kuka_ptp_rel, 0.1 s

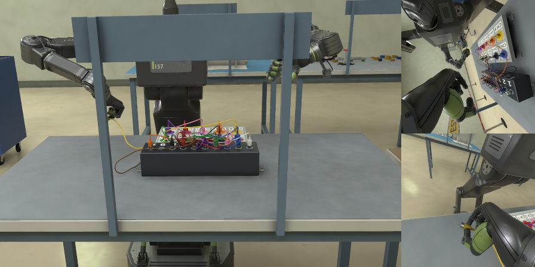R joints 95 62 -117 128 -61 82 99, 202 -243 89, -18 -26 -95, -82 57 0, 1, tips 18 34 107, 19 55 109, 6 46 61, -10 42 55, -22 42 50. L joints 37 94 -37 93 160 -81 -157, 397 370 271, 67 -56 -49, 64 77 0, 13, tips 18 -27 106, 17 -67 108, 6 -43 74, -10 -40 66, -22 -39 59. Torso joints 453. Base. Camera 1732 176 530, -95 -4 -31, -3 100 -2

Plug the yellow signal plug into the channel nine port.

R: PTP_REL {A1 2.97, A2 1.55, A3 2.22, A4 0.78, A5 3.06, A6 0.36, A7 -1.64}
R: GRIP(0.0)
R: SET_thumb({thumb_x 0.5, thumb_y 2.8, thumb_z -2.4})
R: SET_index({index_x 0.5, index_y -2.0, index_z -2.9})
